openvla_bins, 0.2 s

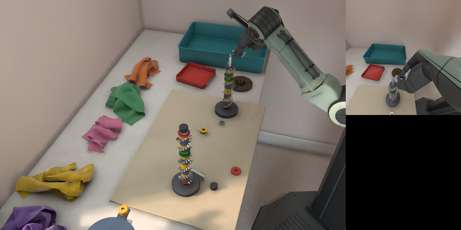R 240 -230 1178, -32 46 83, 62 -56 55, 13, tips 20 32 149, 21 75 150, 8 54 76, -13 52 68. Camera 960, -5 -73 -68

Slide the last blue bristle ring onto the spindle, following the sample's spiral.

128 128 128 128 128 128 0 128 128 128 128 128 128 128 128 129 128 128 128
